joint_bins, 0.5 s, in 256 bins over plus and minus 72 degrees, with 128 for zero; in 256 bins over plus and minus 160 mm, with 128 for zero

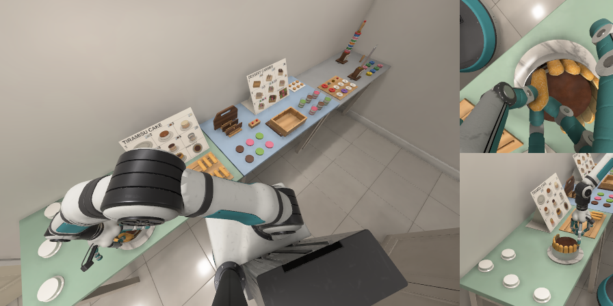R joints -76 41 90 2 49 57, 199 575 168, -2 0 -100, 95 31 -2, 11, tips 0 -11 147, 90 -29 145, 9 12 146, -8 12 146, -100 -32 140. Torso joints 756. Base. Camera 7 169 888, 51 -17 -84, -31 -95 0

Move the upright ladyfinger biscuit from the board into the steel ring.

128 134 124 125 128 131 0 128 128 128 128 128 128 128 128 128 127 127 127 128 128 128 128 128 128 128
